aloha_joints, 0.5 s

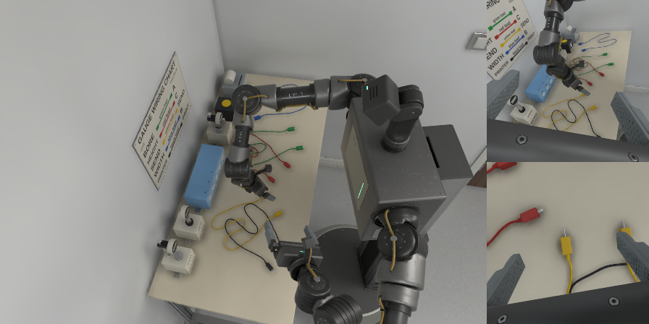R joints 89 9 -124 92 -69 19 139, 414 -164 910, -38 -17 -91, -50 86 5, 110. L joints 57 71 -17 143 -48 28 -101, 359 191 1330, 17 -92 -36, -91 0 -43, 110. Torso joints 849. Base. Camera 415 606 2345, 5 -53 -85, -100 4 -8
[0.988, 1.234, -0.299, 2.493, -0.841, 0.487, -1.757, 1.00, 1.546, 0.164, -2.172, 1.599, -1.203, 0.325, 2.427, 1.00, 0.849, 0.000, 0.000, 0.000]

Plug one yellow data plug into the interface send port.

[0.987, 1.235, -0.299, 2.493, -0.841, 0.488, -1.757, 1.00, 1.537, 0.146, -2.201, 1.590, -1.203, 0.320, 2.485, 1.00, 0.849, 0.000, 0.000, 0.000]
